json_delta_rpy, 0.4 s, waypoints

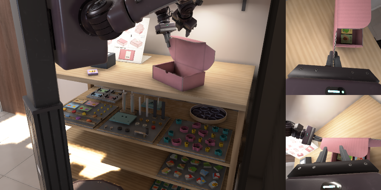R 592 -11 263, 50 55 -67, 29 -83 -47, 40. L 646 159 155, 0 -42 -91, -100 0 0, 2. Base. Camera -309 -1004 506, 51 76 -40, 83 -55 0

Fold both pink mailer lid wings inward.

{"right": {"position": {"x": -1.1, "y": -41.7, "z": 7.9}, "rotation": {"roll": -7.1, "pitch": -2.2, "yaw": 15.8}}, "left": {"position": {"x": -0.6, "y": -0.1, "z": 0.4}, "rotation": {"roll": -0.1, "pitch": 0.3, "yaw": 0.4}, "grip": 0.01}, "base": {"forward": 0.5, "left": -0.2, "turn_left": 0.0}}
